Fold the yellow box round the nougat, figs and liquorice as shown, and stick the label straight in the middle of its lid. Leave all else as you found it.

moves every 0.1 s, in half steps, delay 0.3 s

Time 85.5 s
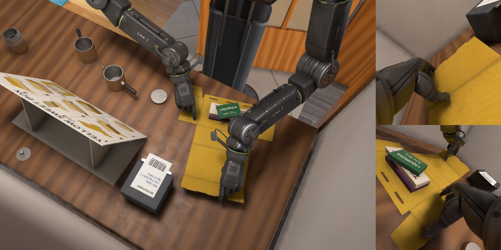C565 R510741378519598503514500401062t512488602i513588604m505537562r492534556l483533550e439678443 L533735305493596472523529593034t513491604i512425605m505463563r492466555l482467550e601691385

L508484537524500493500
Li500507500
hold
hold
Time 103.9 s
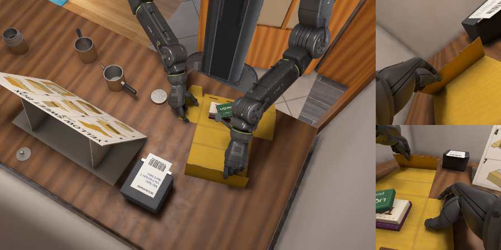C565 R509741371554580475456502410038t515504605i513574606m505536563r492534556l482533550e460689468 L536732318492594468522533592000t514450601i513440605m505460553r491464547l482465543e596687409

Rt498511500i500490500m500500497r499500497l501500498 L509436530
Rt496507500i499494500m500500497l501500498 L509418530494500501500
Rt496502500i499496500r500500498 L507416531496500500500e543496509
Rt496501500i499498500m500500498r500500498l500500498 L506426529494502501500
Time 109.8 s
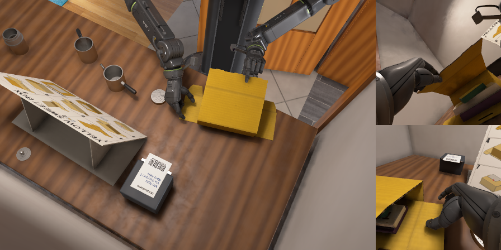C565 R506736372553581475456502410044t512501605i512579605m505536562r492534556l482533550e456687469 L553718390479535409508594534000t514452602i513441605m505460553r491464547l482465543e624687464

hold
hold
hold
hold
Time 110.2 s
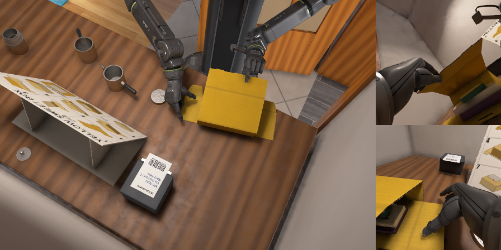C565 R506736372553581475456502410060t513489603i512589604m505536562r492534556l482533550e456687469 L553718390479535409508594534000t514452602i513441605m505460553r491464547l482465543e624687464

hold
R506478494499486514500
R511458487499470526500
R514444480498458536500
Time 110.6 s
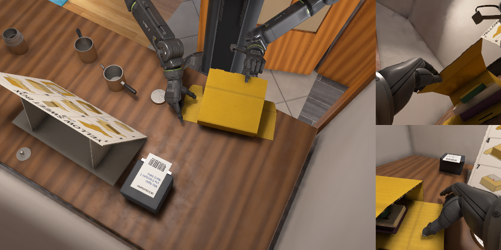C565 R506736372553581475456502410061t512489603i512589604m505536562r492534556l482533550e456687469 L553718390479535409508594534000t514452602i513441605m505460553r491464547l482465543e624687464

R514442480499454538500e460452429
R515440479500454539500e463448427
R514440480500454539500
R516440481500454539500
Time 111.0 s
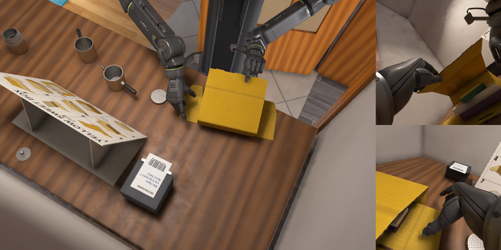C565 R507728370542589484475494403061t512489603i512589604m505536562r492534556l482533550e451682460 L553718390479535409508594534000t514452602i513441605m505460553r491464547l482465543e624687464

R516440481499454538500
R521442480499454538500
R525446480498458536500
R539454476500464531500
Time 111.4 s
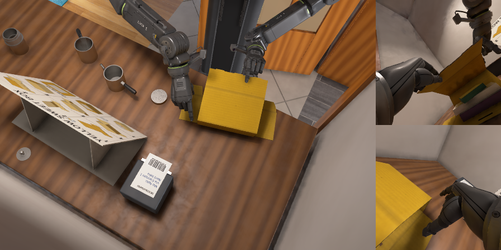C565 R509718366523597493504491400061t512489603i512589604m505536562r492534556l482533550e447673448 L553718390479535409508594534000t514452602i513441605m505460553r491464547l482465543e624687464

R558464472501472525500
R580476466503482517500e560480425
R598486462503490510500
R604498463505496504500
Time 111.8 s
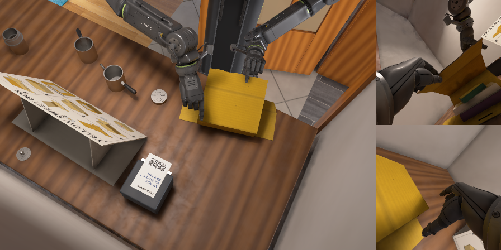C565 R515710362505600495527494404061t512489603i512589604m505536562r492534556l482533550e449667436 L553718390479535409508594534000t514452602i513441605m505460553r491464547l482465543e624687464

R601508470504498502500
R582522481505500501500
R560532492507500503500
R535542504508500502500
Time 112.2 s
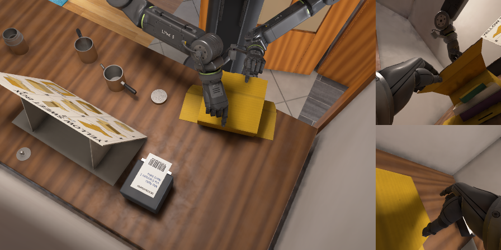C565 R532710356500600498532498405061t512489603i512589604m505536562r492534556l482533550e464665425 L553718390479536409508593535000t514452602i513441605m505460553r491464547l482465543e624687464

R519542512508500502500
R507530512505500501500
hold
hold
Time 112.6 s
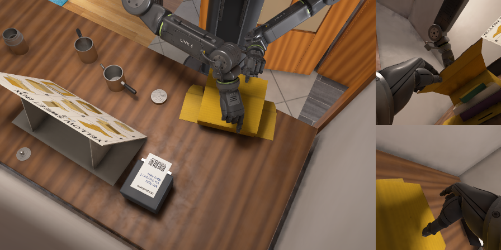C565 R540716355499600503532504405061t512489603i512589604m505536562r492534556l482533550e473667423 L553718390479536409508593535000t514452602i513441605m505460553r491464547l482465543e624687464

hold
R498500501
hold
hold
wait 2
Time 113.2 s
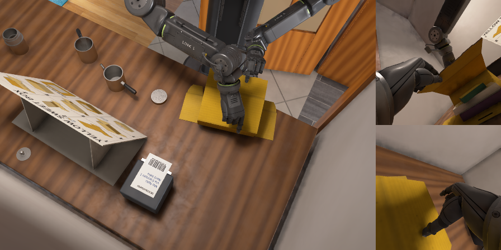C565 R540718356498600505532505405061t512489603i512589604m505536562r492534556l482533550e474668423 L553718390479535409508593534000t514452602i513441605m505460553r491464547l482465543e624687464

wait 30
Lt500486492
Lt499491495i501510498
Lt498510503i500496502m500501501r500500501
Lt497537505i500482501m500502504r500502502l500500501
Lt496549503i499475499m500502507r500502505l501501504
Lt500545499i500477497m500500505r500501504l501502506
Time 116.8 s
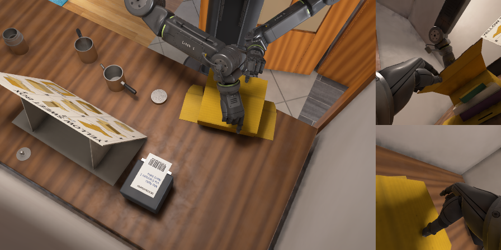C565 R540718356498600505532505405061t512489603i512589604m505536562r492534556l482533550e474668423 L553718390479536409508593535000t514452602i513440606m505461554r491464547l482465543e624687464

Lt502528496i500487497m500500505l500501504
Lr500500502l500500502
Ll500500502
Rt500501500 Lr500500502
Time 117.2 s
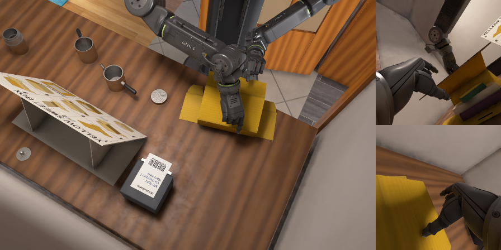C565 R540718356498600505532505405061t512489603i512589604m505536562r492534556l482533550e474668423 L554718390479536409508593535051t512502605i513414605m505463560r491466552l482467548e624687464

Lt500501500r500500502
Rt501501500
Rt501501500 L503500517
Rt501502500 L511500545e509488527
L515496561504500500500
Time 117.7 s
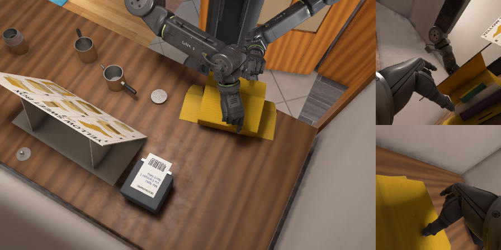C565 R540718356498600505532505405060t512490603i512589604m505536562r492534556l482533550e474668423 L553718390479536409508593535061t513511603i513411604m505463562r491466555l482467550e624687464

R500498504500500500500t500503501 L515492561511502498500
R501504506503500501500t500503501 L513488541517504494500
R503516510509502504500 L510484517525504492500
R503524512515502505500 L507480496533506489500
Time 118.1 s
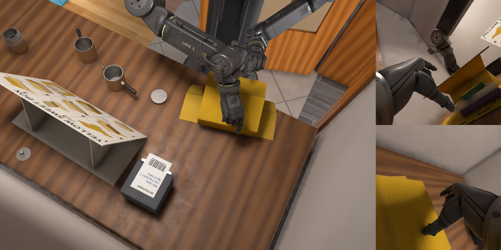C565 R540718356498600505532505405059t513491603i512589604m505536562r492534556l482533550e474668423 L555718396479537410508593536061t513511603i513411604m505463562r491466555l482467550e627684469

R505526516516502504500 L503476482539508488500
R503524517515500505500 L501474474544508488500
R504522519512500504500 L499476471544508488500
R504516519509500504500 L497480467544508488500
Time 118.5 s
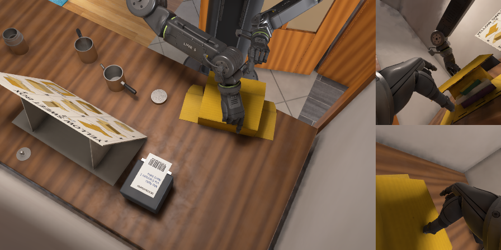C565 R540721358496599511531511406057t513493604i512589604m505536562r492534556l482533550e476668422 L557716399479553418514585551061t513511603i513411604m505463562r491466555l482467550e632679474

R505510520508500502500 L495484464544506488500
R503506517505500501500e502496496 L491490461542504489500e493520469
L488498461544504488500
L487506470537504487500
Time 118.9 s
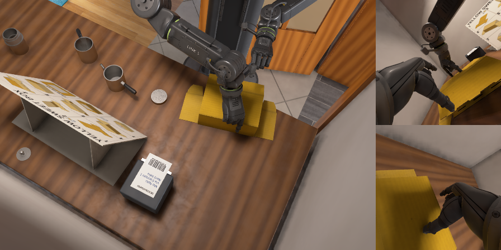C565 R541725361494598518531519407056t513494604i512589604m505536562r492534556l482533550e478669422 L557714394481575436523567571061t513511603i513411604m505463562r491466555l482467550e631677479

L491506485524504490500
L496502498511502496500
R499498505500500500500
hold
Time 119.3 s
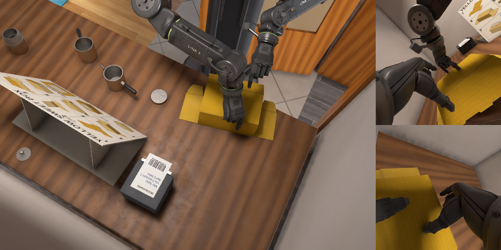C565 R541725362493598520531521407056t513494604i512589604m505536562r492534556l482533550e478668422 L556714387485588456528547584061t513511603i513411604m505463562r491466555l482467550e632681468

hold
L498500501
hold
hold
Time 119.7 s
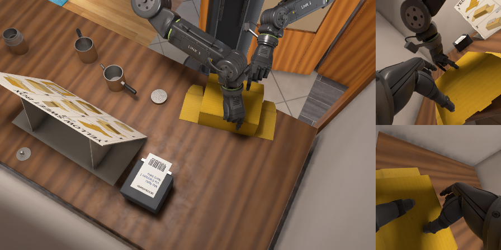C565 R541725363493598520531521407056t513494604i512589604m505536562r492534556l482533550e478668422 L556714388486590459529544585061t513511603i513411604m505463562r491466555l482467550e632682467

hold
R498498504
hold
hold
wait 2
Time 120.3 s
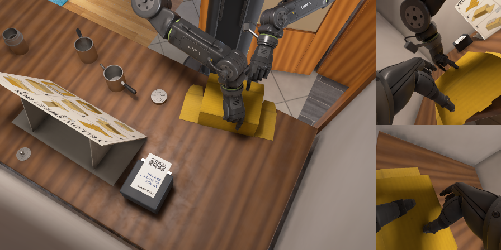C565 R541725363493598520531521407056t513494604i512589604m505536562r492534556l482533550e478668422 L556714387486590459529544585061t513511603i513411604m505463562r491466555l482467550e632682467

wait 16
R500500500500498500500t500501501i500496501 L499504498
R499500498503496501500t500506499i500491499 L500508496
R498500497503494501500t499506498i500491498 L500512493
R498500497503494501500t499508500i500494501 L500514493
R498502497503494501500t500514499i501489502m500500498r500500498l500500498 L499514491
